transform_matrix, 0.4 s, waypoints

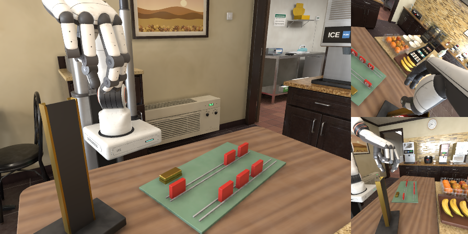R 626 -265 338, 1 0 -100, 98 20 1, 33, tips 21 39 177, 33 94 178, 9 94 178, -14 57 94, -30 56 84. Camera 1095 -450 421, -74 59 -32, 62 78 -2
matrix: -0.203 0.979 0.011 0.626 0.979 0.203 0.004 -0.265 0.002 0.011 -1.000 0.338; gripper: 0.033; thumb: 0.021 0.039 0.177; index: 0.033 0.094 0.178; middle: 0.009 0.094 0.178; ring: -0.014 0.057 0.094; little: -0.030 0.056 0.084

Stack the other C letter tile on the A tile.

matrix: -0.169 0.986 0.006 0.627 0.986 0.169 0.007 -0.126 0.006 0.007 -1.000 0.291; index: 0.033 0.093 0.178; middle: 0.009 0.093 0.178
